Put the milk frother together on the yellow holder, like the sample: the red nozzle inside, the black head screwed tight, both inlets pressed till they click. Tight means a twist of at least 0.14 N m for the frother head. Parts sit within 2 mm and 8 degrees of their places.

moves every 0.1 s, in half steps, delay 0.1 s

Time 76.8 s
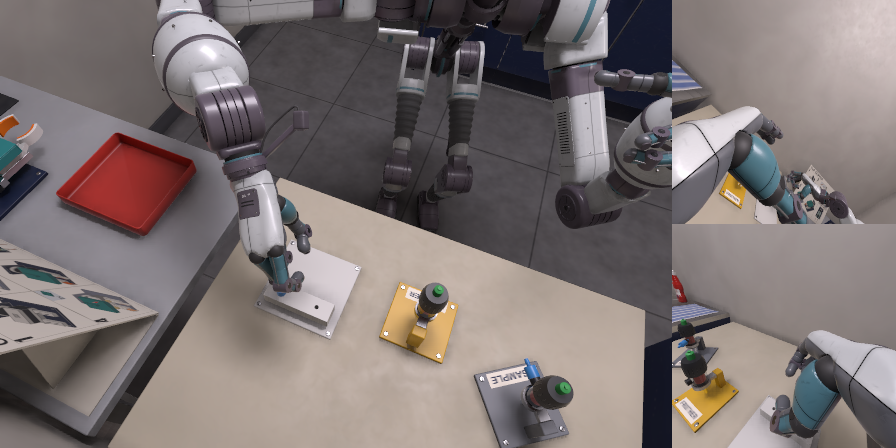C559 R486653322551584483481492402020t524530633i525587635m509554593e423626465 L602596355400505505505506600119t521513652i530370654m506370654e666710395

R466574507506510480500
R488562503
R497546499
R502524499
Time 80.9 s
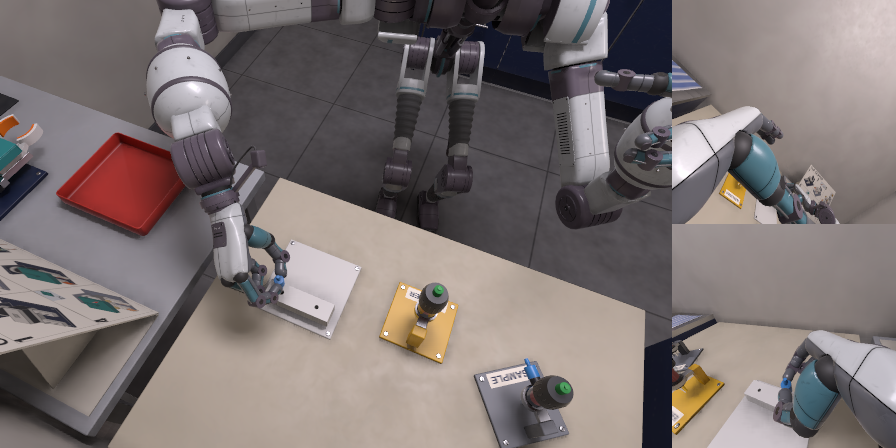C559 R480667321560578483475499403004t524540633i527573635m509556579e422630466 L602596356400505505505506600119t521513652i530370654m506370654e666710395

hold
hold
hold
R526498503494488516500e502488495
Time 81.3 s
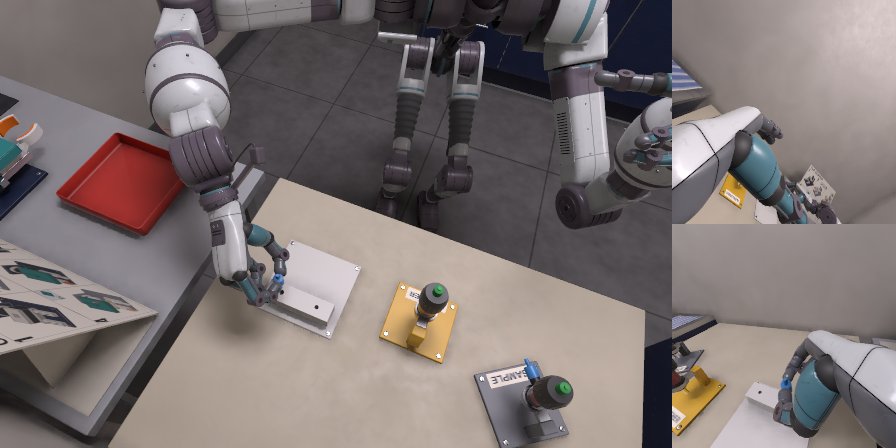C559 R480667321560578483475499403004t524540633i527573635m509556578e422630466 L602596355400505505505506600119t521513652i530370654m506370654e666710395

R555494505487476533500
R580490506480466547500
R588494507477462553500
R592492507476458556500e511482464
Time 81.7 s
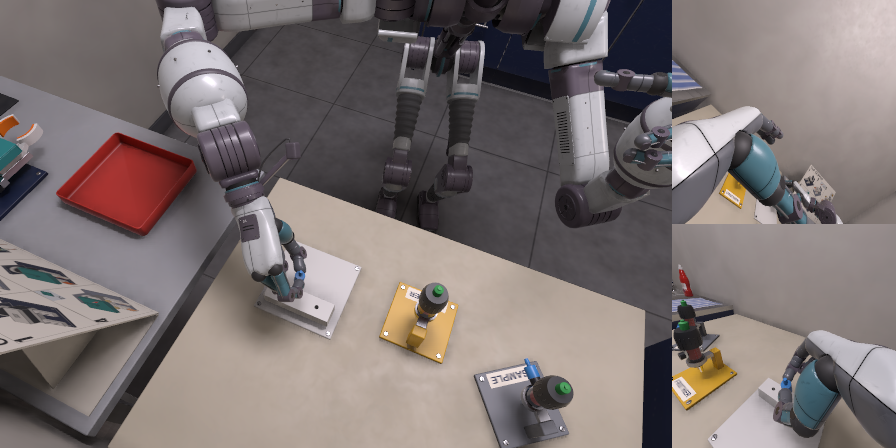C559 R493666322538591483499482402004t524540633i527573635m509556578e424627461 L602596355400505505505506600119t521513652i530370654m506370654e666710395

R594492511477458558500e515478457
R592494512477458558500e518478454
R595494513476456556500e520478453
R593498513477456555500
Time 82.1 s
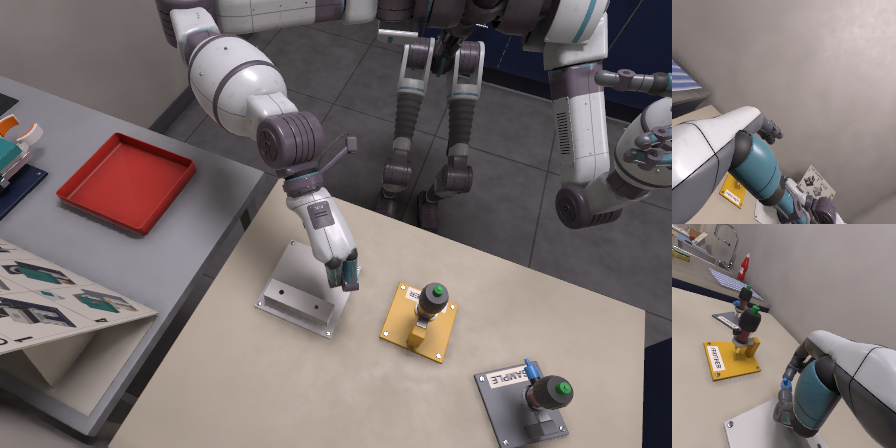C559 R511665324506596474538474411004t524540633i527573635m509556578e427623452 L602596355400505505505506600119t521513652i530370654m506370654e666710395

R592496512477458555500
R590498512477458555500
R591498514476458556500e532472442
R591500514476458556500e538468440
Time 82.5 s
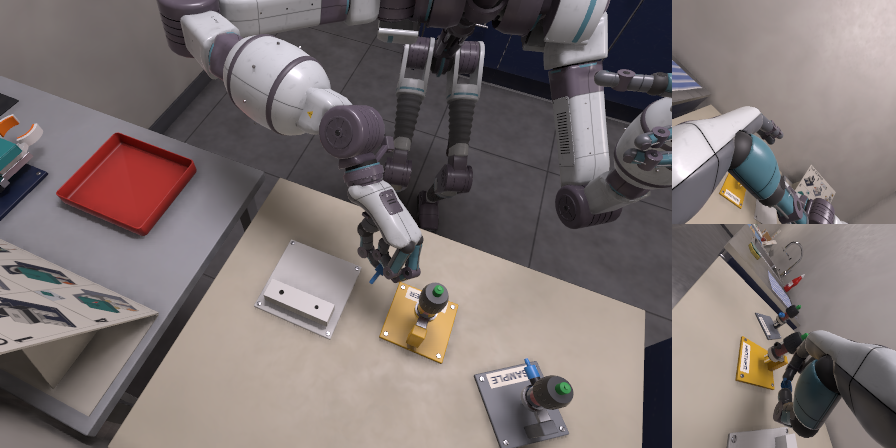C559 R528664326479587455572483433004t524540633i527573635m509556578e433619440 L601596355400505505505506600119t521513652i530370654m506370654e666710395

R590502512477458555500e541466438
R584506504480462552500
R574510498481468544500
R557514489489478528500
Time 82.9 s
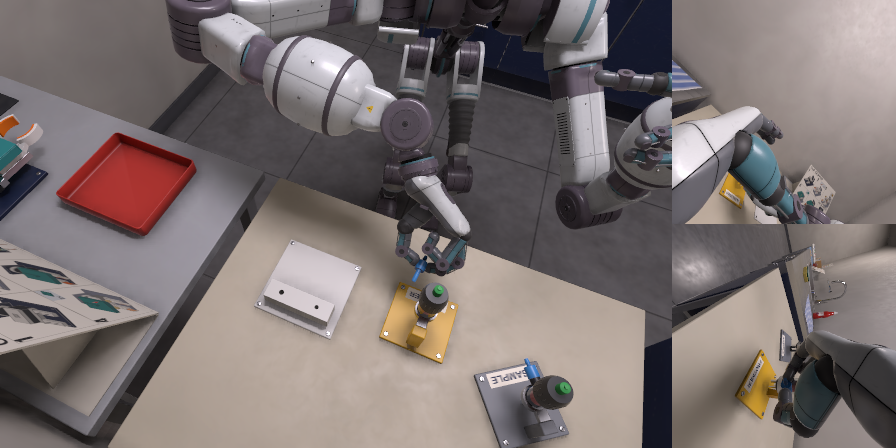C559 R545664326465567435590505456004t524540633i527573635m509556578e442613427 L602596355400505505505506600119t521513652i530370654m506370654e666710395

R536516483495490513500
R515510486498496505500
hold
R500500500
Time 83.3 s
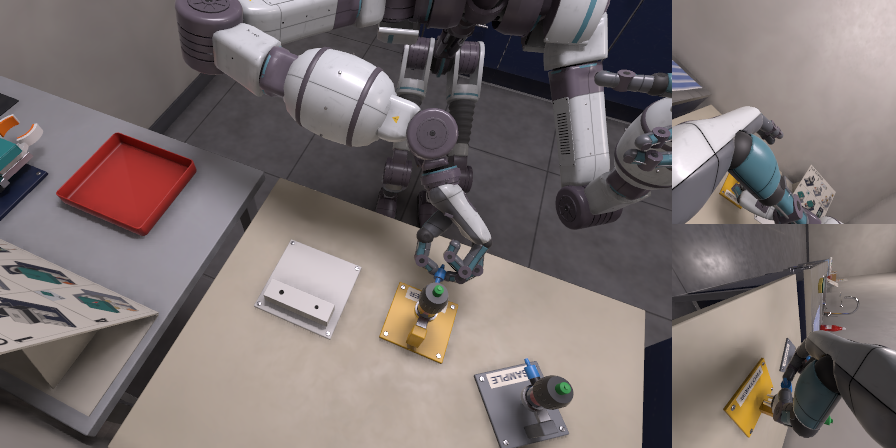C559 R550666323464563432591510461004t524540633i527573635m509556578e446613422 L602596355400505505505506600119t521513652i530370654m506370654e666710395

hold
hold
hold
R497500499
R496498495500498500500
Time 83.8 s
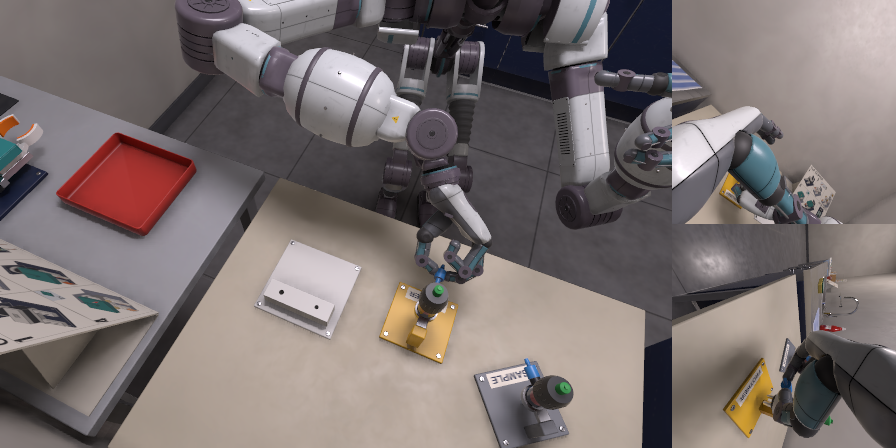C559 R550666323464563432592510461004t524540633i527573635m509556578e446613422 L602596355400505505505506600119t521513652i530370654m506370654e666710395

R495498494
R497498493
R497500495
R499500494
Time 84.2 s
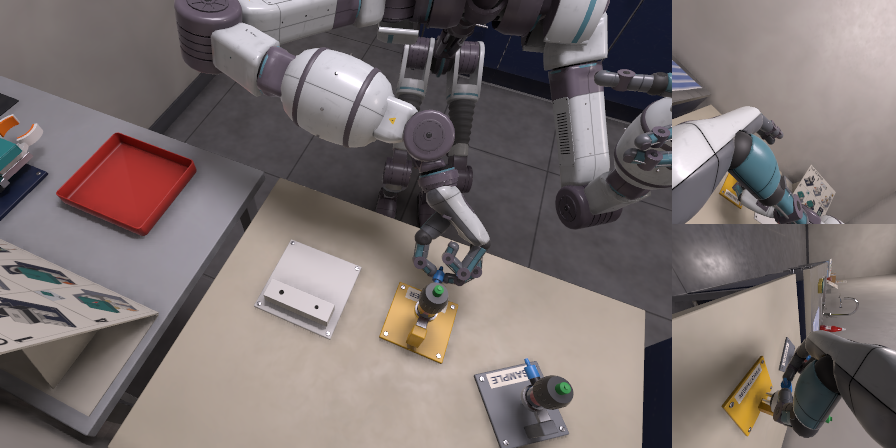C559 R549666322465563431592510462004t524540633i527573635m509556578e446613422 L602596355400505505505506600119t521513652i530370654m506370654e666710395

R497500495
hold
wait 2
R499500498
R497500495t501506498i501493496e502496499
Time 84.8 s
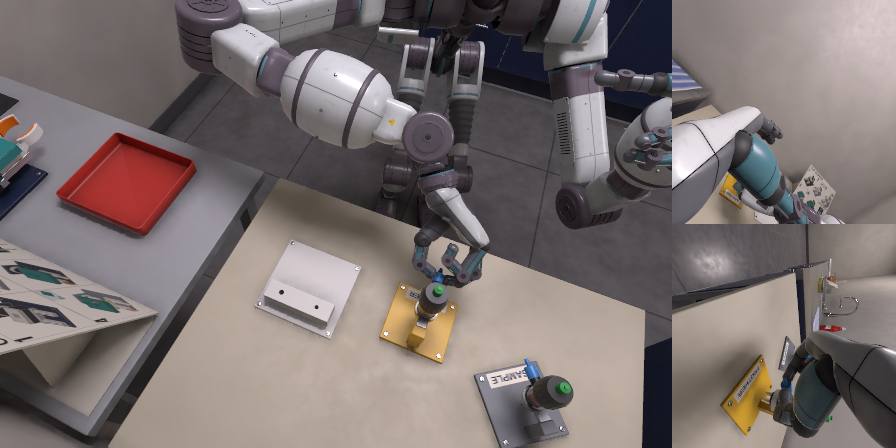C559 R549666321465563431592510462004t524540633i527573635m509556578e446613422 L602596355400505505505506600119t521513652i530370654m506370654e666710395

R496500491e502496499
R497500488e502494499
R495500489
R496500491
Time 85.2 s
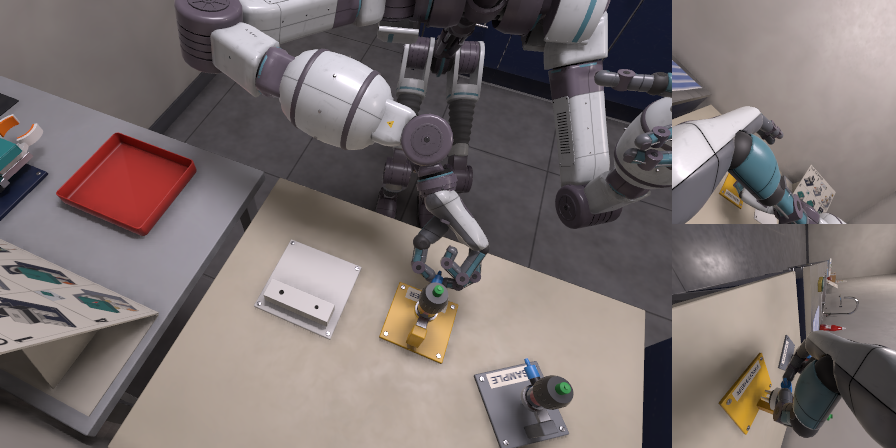C559 R548666319465563431592510462004t525540633i527573635m509556578e446612422 L602596356400505505505506600119t521513652i530370654m506370654e666710395

R496498491
R498500490
R497500488
R495500489
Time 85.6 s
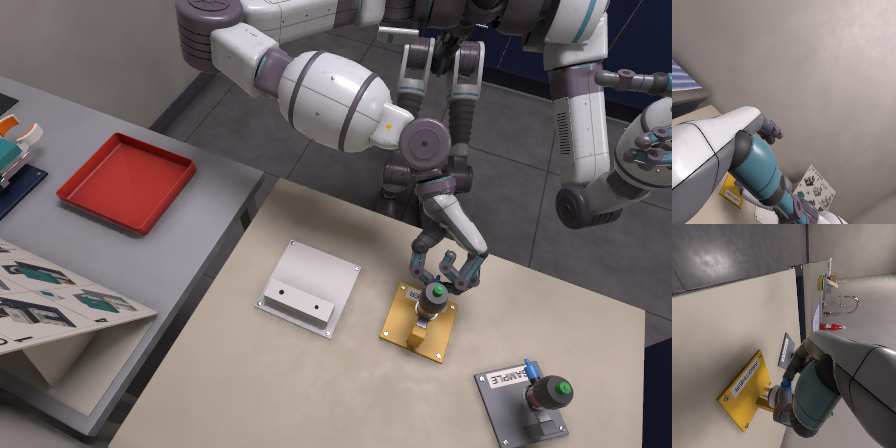C559 R547666317465564431592510462004t525540633i527573635m509556578e447612422 L602596355400505505505506600119t521513652i530370654m506370654e666710395

R496498491
hold
hold
R499502498
hold
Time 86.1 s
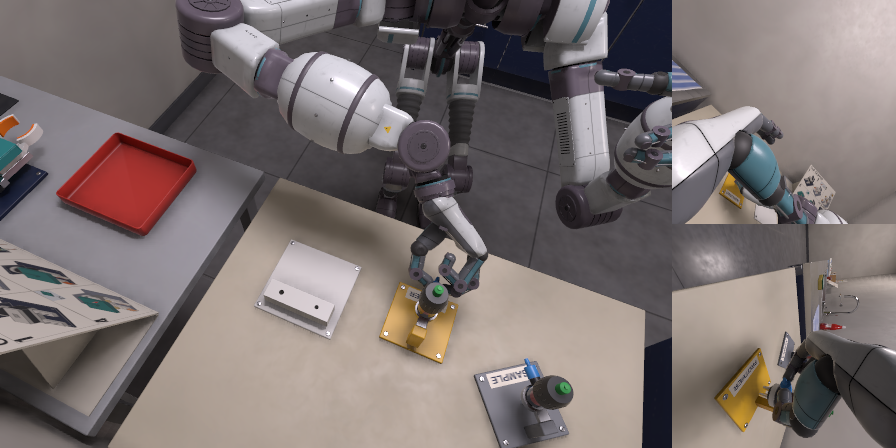C559 R547666317465563431592510462004t525540633i527573635m509556578e447612422 L602596356400505505505506600119t521513652i530370654m506370654e666710395

hold
hold
R500500500
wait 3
R499500498t500506498i501494497
R498500496500498500500t500503499i501497499
R497498495t500499500i500500501
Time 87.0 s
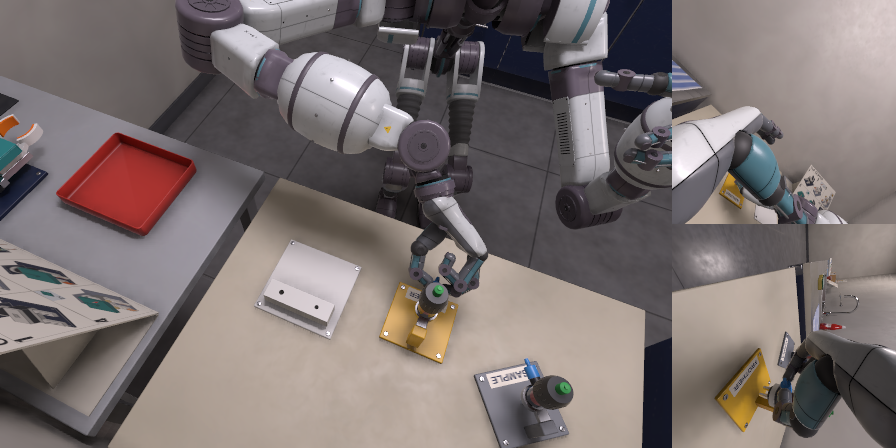C559 R547666317465563431592510462004t525540633i527573635m509556578e446613422 L602596356400505505505506600119t521513652i530370654m506370654e666710395

R497498495500498500500i500501500
R497498495500498500500t500499500
R499500498500498500500t500499500i500501499
R500500500500498500500t500498500i500502500
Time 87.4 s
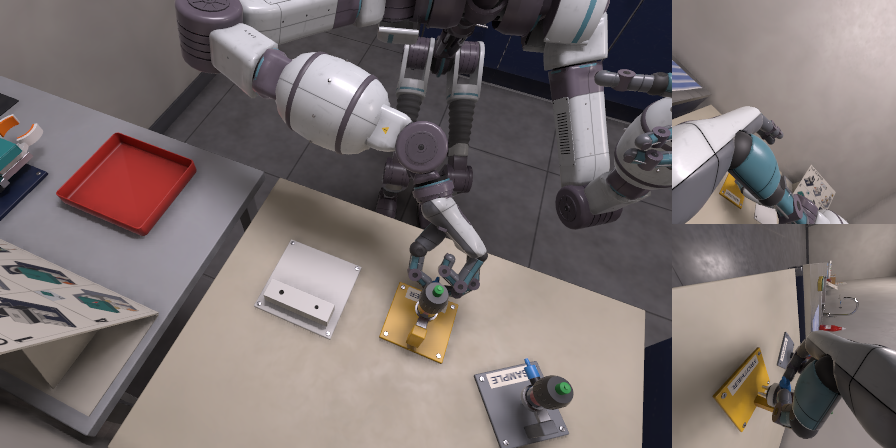C559 R547666316466563430593510464007t525538633i527574635m509556578e446612422 L602596355400505505505506600119t521513652i530370654m506370654e666710395

R500500500500496500500t500494500i499507500m500500502
R499496503t499491502i498510500m500499506
R503480512500500500500t499490502i498512500m500500507
R504458522500504500500t499490502i499511500m500500507
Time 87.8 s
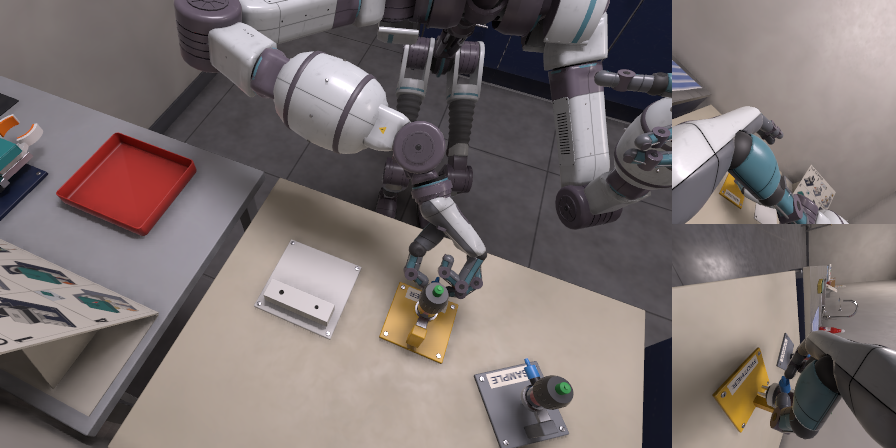C559 R547664317467563430593510465021t525529634i525585635m509556584e446612423 L601596355400505505505506600119t521513652i530370654m506370654e666710395

R489436532500504500500t497490507i498511505m500500507e488468526
R464424537502504499500t496490512i498509510m500499506e474460548
R439426536502504499500t497492514i497507513m500499505
R421436529t500494511i498504511
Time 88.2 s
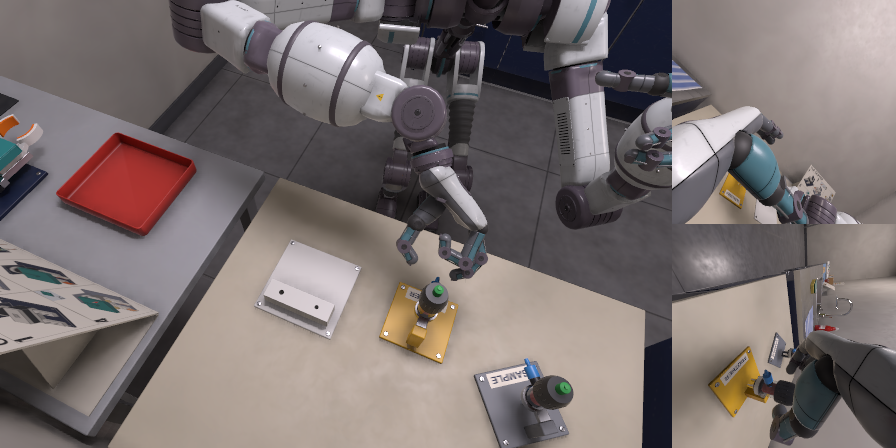C559 R541650324465563431592510462040t521516646i523598645m509555592e441605432 L602596356400505505505506600119t521513652i530370654m506370654e666710395

R413448522t501496506i499502507
R415456516i500504504e459498573
R426464513t500497501i500503502
R445472511t500500499
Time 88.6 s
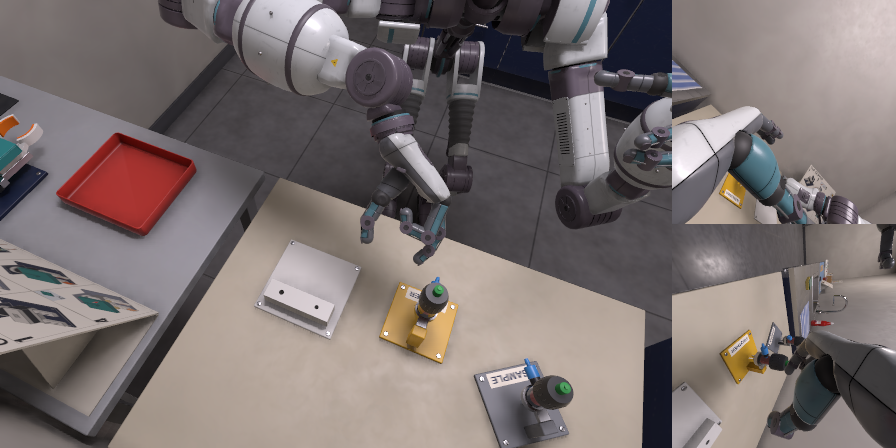C559 R524640328465564431592510462046t522512653i521603653m509555593e433605446 L601596355400505505505506600119t521513652i530370654m506370654e666710395

R469486506e487516519
Rt500501499e495512504
hold
hold
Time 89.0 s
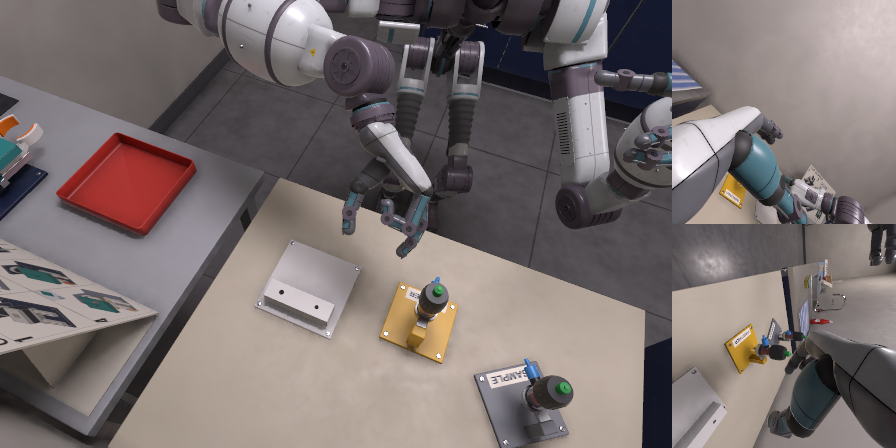C559 R520639328465564432592510462046t522513652i521603653m509555593e431607449 L601596355400505505505506600119t521513652i530370654m506370654e666710395

R500498500t499500501
hold
Rt499500500
hold
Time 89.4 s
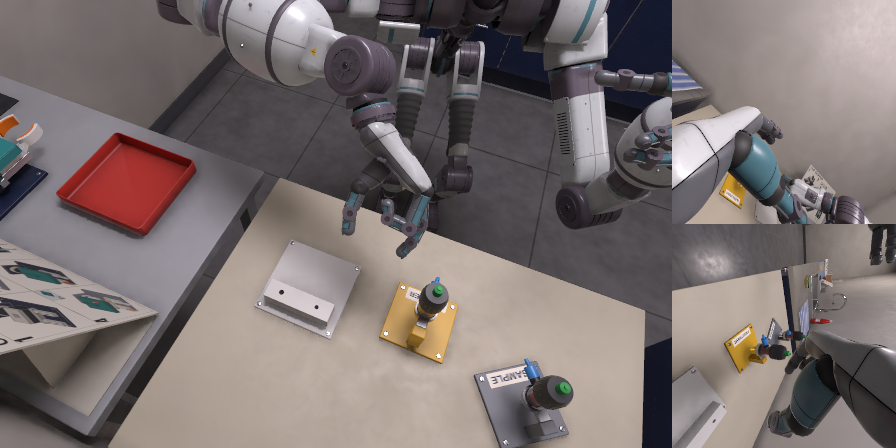C559 R520639329465564432592510462046t521512653i521603653m509555593e431607449 L602596355400505505505506600119t521513652i530370654m506370654e666710395

hold
hold
hold
hold
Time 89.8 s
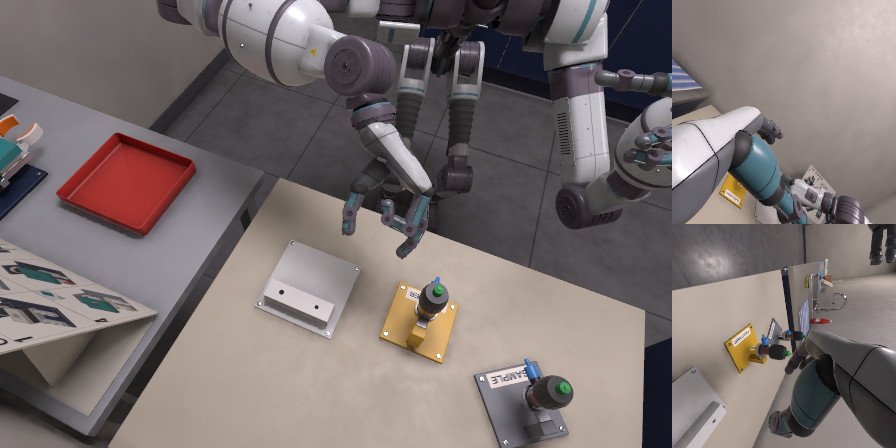C559 R520639328465564432592510462046t521512652i521603653m509555593e431607449 L602596355400505505505506600119t521513652i530370654m506370654e666710395

hold
hold
hold
hold
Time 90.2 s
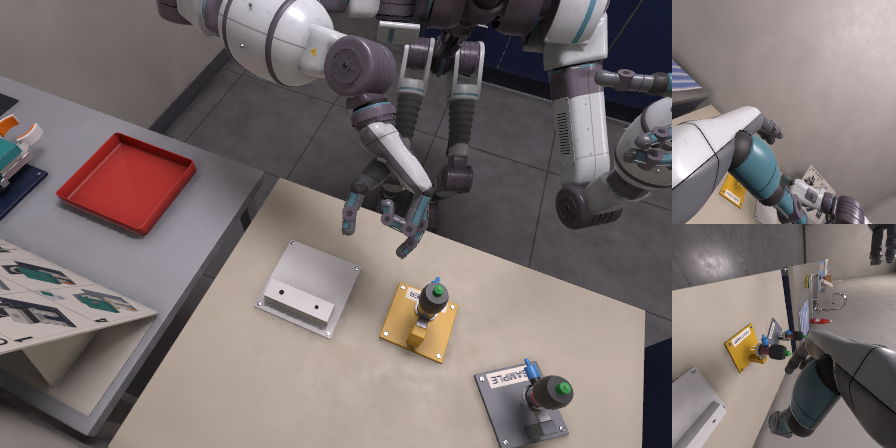C559 R520639328465564432592510462046t521512652i521603653m509555593e431607449 L602596355400505505505506600119t521513652i530370654m506370654e666710395

done
